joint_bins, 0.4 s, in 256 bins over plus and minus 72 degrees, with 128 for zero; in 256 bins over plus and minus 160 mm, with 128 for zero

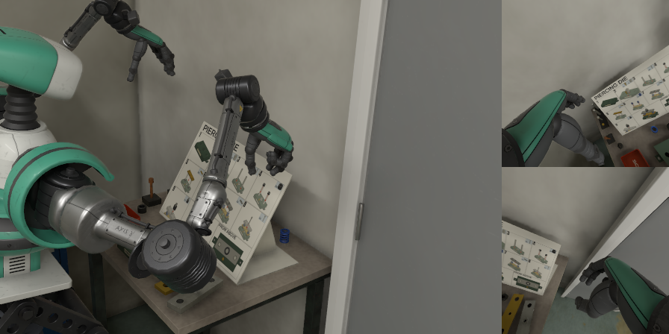R joints 81 79 -36 117 88 -96 50, 431 -309 363, -4 22 -97, 98 -17 -8, 30, tips 15 25 124, 24 69 126, 6 70 125, -10 40 67, -21 39 59. L joints 106 50 -51 111 80 -112 53, 438 187 436, 0 0 -100, -100 0 0, 96, tips 15 12 123, 21 -106 124, 4 -106 125, -13 -107 122, -28 -104 102. Torso joints 258. Base. Camera -303 -1242 907, 55 73 -42, 81 -59 4

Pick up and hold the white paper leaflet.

166 117 88 131 122 127 131 79 128 128 128 128 128 128 128 128 128 128 128 128 128 128 128 128 127 128 127 128 128 128 255 128 128 128 128 128 128 128 128 128 128 128 128 128 128 128 127 128 128 128
